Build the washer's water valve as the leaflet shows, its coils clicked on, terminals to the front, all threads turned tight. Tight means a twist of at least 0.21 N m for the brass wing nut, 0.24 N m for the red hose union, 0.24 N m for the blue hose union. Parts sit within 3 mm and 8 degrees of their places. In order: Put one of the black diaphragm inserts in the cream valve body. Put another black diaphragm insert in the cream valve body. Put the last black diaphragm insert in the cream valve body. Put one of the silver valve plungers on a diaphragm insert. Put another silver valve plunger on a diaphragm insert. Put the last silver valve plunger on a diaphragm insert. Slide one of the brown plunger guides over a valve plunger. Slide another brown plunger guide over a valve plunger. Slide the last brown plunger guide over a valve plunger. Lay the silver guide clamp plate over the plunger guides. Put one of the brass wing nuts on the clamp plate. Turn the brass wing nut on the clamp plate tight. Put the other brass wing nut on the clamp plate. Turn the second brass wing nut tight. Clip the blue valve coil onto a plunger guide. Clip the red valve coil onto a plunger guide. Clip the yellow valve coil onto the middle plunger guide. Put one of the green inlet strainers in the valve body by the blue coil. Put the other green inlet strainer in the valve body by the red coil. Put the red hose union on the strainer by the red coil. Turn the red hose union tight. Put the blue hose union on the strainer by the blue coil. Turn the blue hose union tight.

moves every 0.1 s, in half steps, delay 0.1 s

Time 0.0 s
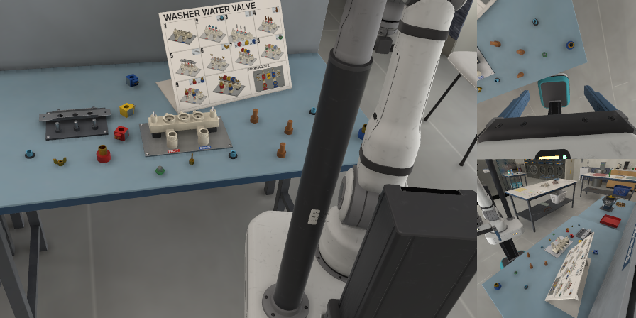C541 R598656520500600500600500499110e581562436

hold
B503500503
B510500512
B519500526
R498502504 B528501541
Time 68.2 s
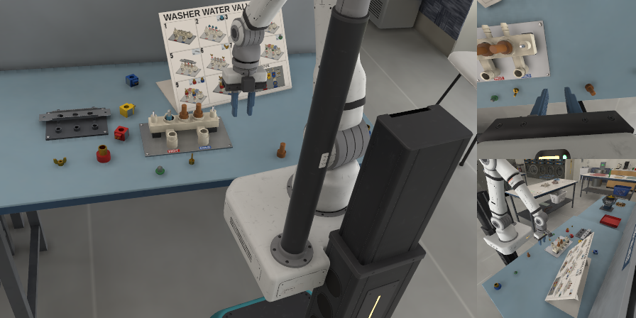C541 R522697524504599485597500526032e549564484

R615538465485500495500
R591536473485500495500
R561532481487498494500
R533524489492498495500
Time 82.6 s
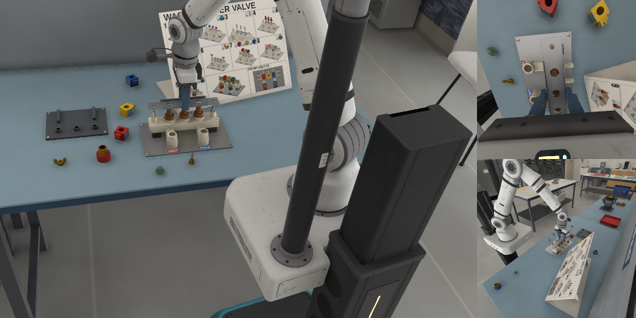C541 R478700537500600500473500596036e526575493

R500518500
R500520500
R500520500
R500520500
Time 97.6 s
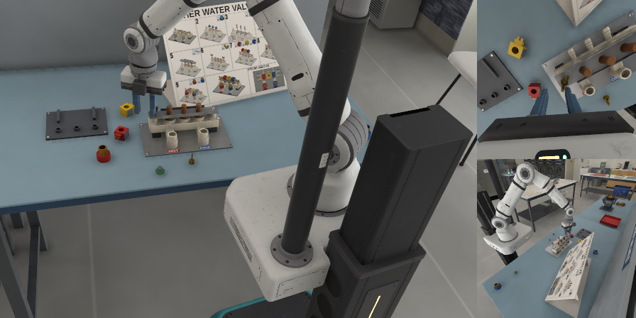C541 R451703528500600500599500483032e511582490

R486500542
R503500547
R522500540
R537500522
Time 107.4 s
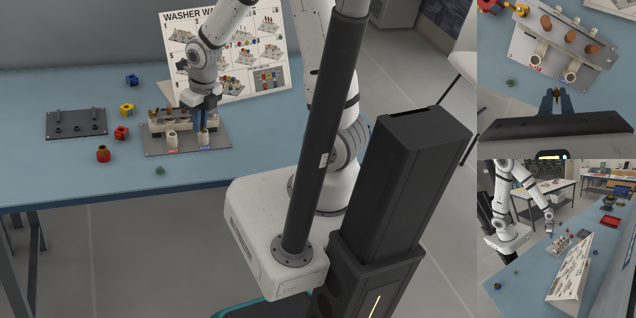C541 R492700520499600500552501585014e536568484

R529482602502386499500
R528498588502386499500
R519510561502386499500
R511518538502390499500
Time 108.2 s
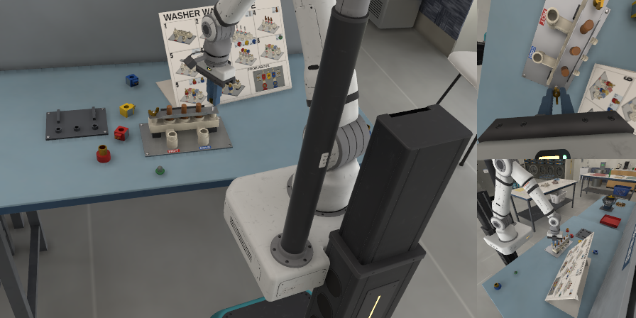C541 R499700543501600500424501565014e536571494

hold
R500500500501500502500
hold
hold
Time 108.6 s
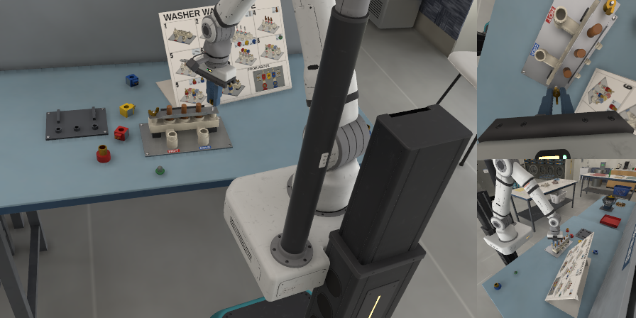C541 R499701543500600500422500563014e536571495

hold
R499502498
R498506497
R498512497
R499514498
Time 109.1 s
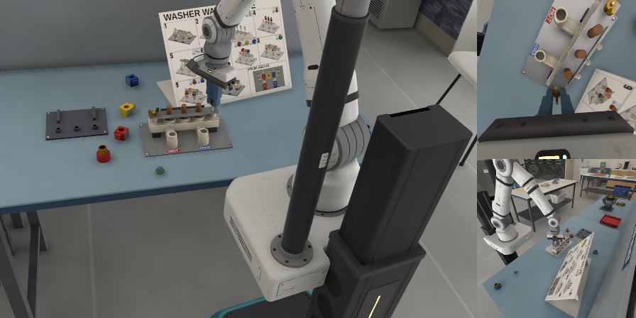C541 R498701543500600500422500563014e536572495

R502516499
R500516500
R499518498
hold
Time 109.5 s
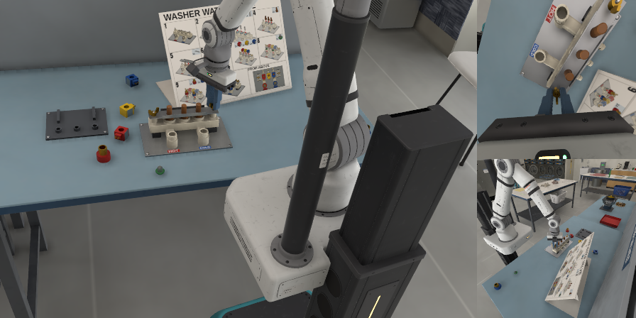C541 R498704543500600500422500563014e534573496

R497504499500500500500
hold
hold
R500504500500546500500
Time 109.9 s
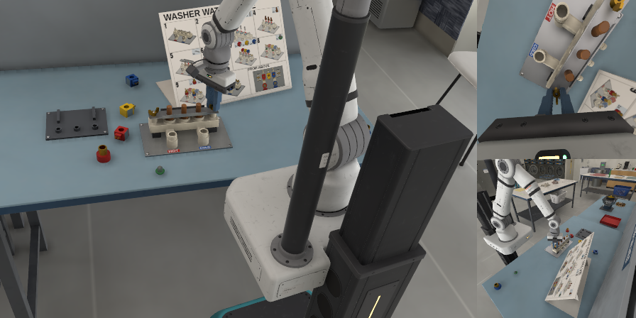C541 R499705543500600500422500563014e534573497

R500504500500594500500
R500504500500616500500
R500504500500618500500
R500504500500618500500
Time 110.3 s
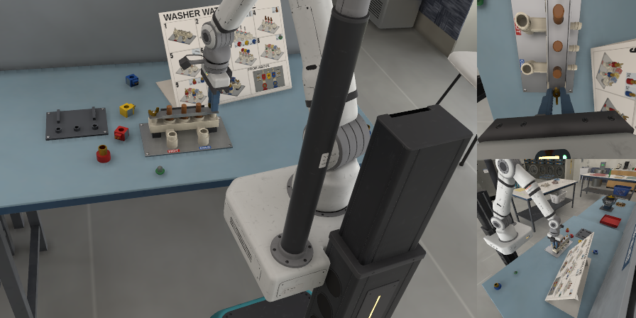C541 R499705543500600500483500599014e534573497

R500504500500620500500
R500506500500620500500
R500506500500618500500
R500506500500618500500
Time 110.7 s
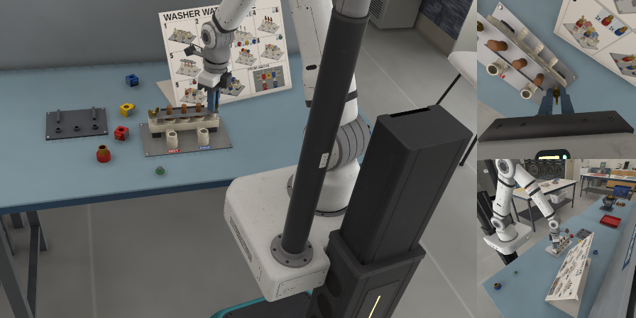C541 R499705543501600500554500584014e534573497

R500506500501618502500
R500506500501620502500
R500506500498620501500
R500506500498618501500
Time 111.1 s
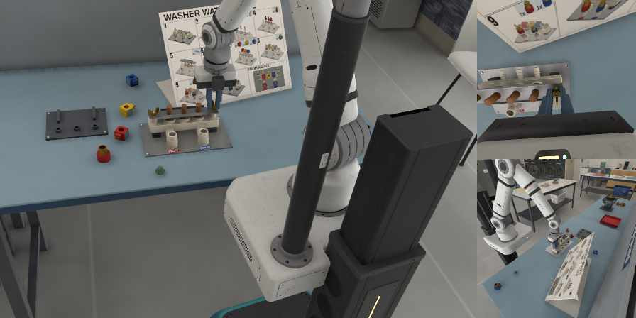C541 R499705543500600500599500516014e534573497

R500506500500610500510
R500506500500572500500
R500504500500530500500
hold
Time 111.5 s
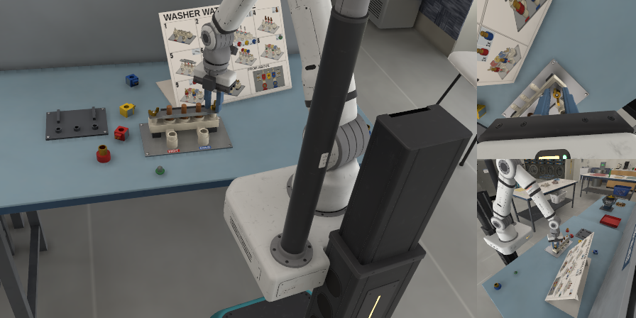C541 R499706543501600500589499455024e534574497

R502496499
R500490500
R499482498500500500508
R499482498
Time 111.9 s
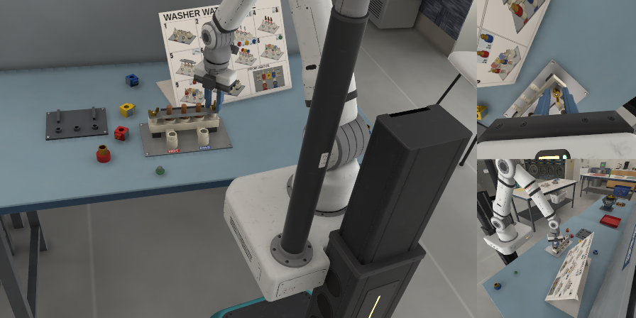C541 R499705543501600500589499455024e534573497

R500490500
R500496500
hold
hold
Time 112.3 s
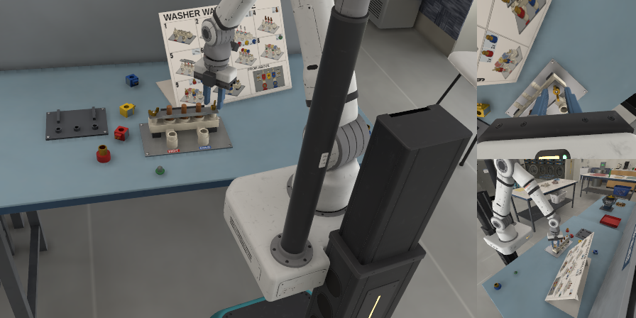C541 R499702543501600500589500455032e535572495

R500500500
hold
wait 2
R519500512
R538500519
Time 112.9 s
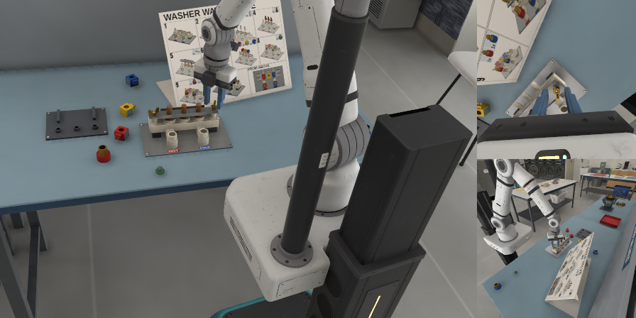C541 R499702543501600500589500455032e535572495

R546500510
R539500490
R523500469500500500500
R509500457
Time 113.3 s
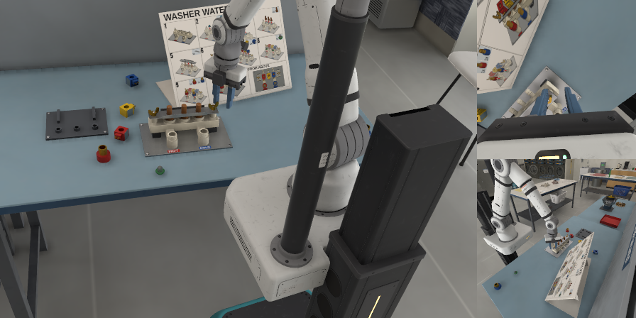C541 R506703545500600500589500455032e539571496

R487500456
R472500461
R462500481
R462500502
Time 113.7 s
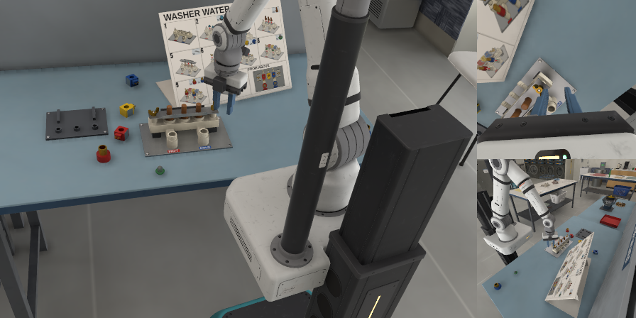C541 R505703537500600500589500454031e539569491

R472500527
R486500542
R509500546
R527500540
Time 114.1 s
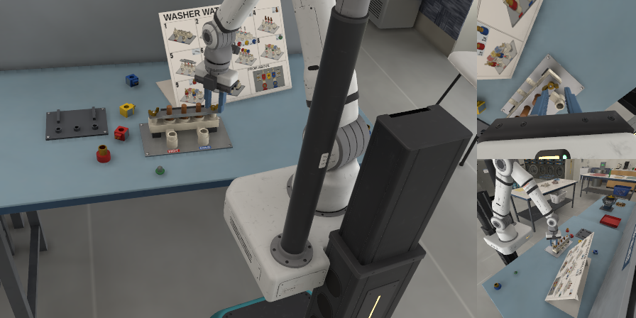C541 R499703540501600500589499455032e535571494

R537498522
R537500499
R529500475
R517500459
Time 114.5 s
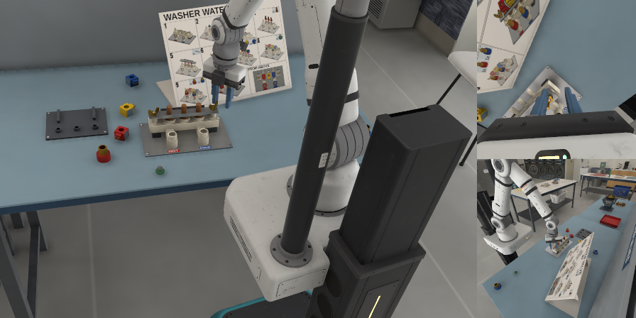C541 R505703545500600500589500455032e538571496

R495500454
R475500459
R464500475
R462498495
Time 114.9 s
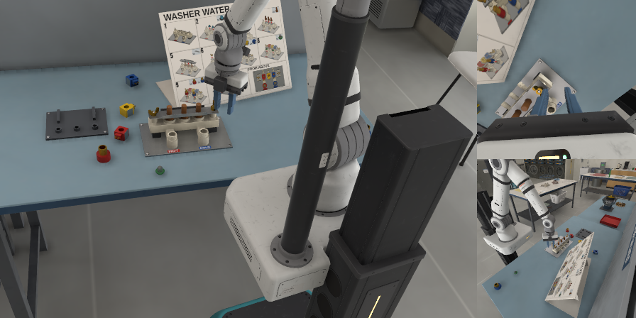C541 R505703537500600500589500454031e539569492

R470500520
R481500538
R502500546
R520500544
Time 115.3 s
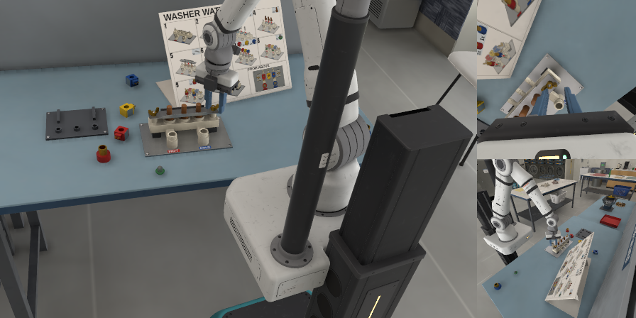C541 R500703539501600500589499455031e536571494

R536500527
R539500507
R532500480
R522500463
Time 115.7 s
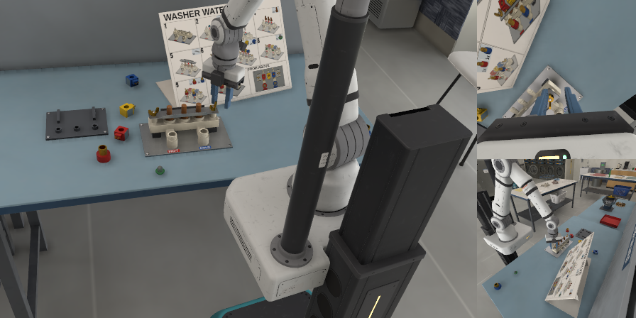C541 R505703545500600500589500455032e538571496

R502500454
R481498458
R466498471
R460500489
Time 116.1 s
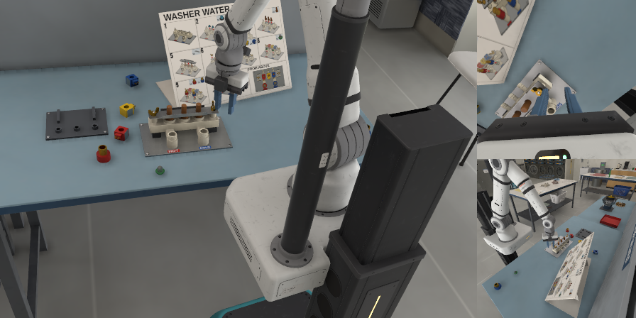C541 R506703538500600500589500454032e539569492

R466502514
R476500533
R495500545
R515500547
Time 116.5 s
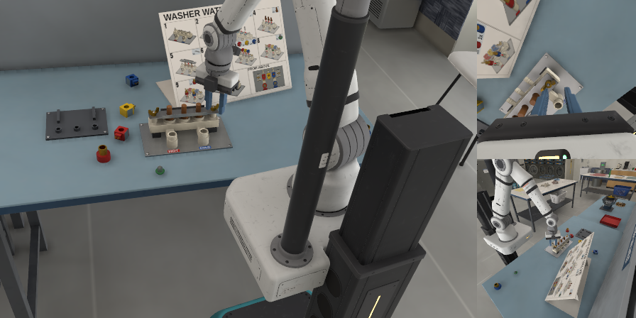C541 R499703540501600500589499455031e535572495

R533500534
R541500513
R536500485
R525498468
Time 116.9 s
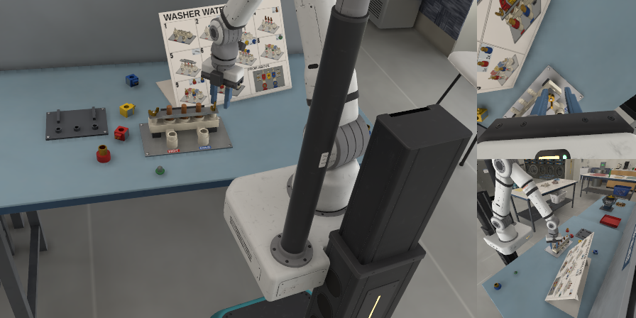C541 R505703545500600500589500455032e539571496

R509498457
R489498455
R486490469
R489480490
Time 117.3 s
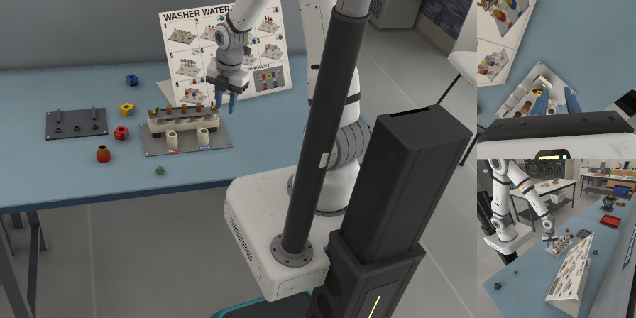C541 R506703537500600500589500454032e539569491

R472482524
R451492546
R459500537
hold
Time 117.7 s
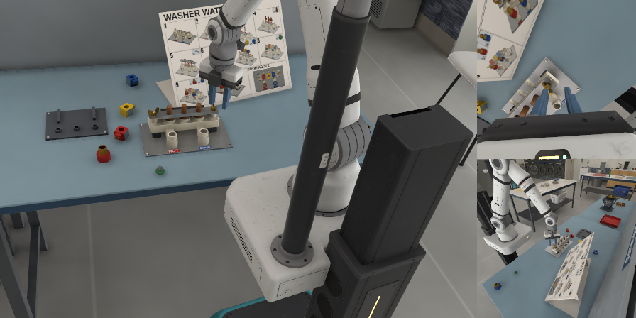C541 R501700541500600500589500455032e537570493

R500498500
hold
R498502501500498500494
R500510500501492502500
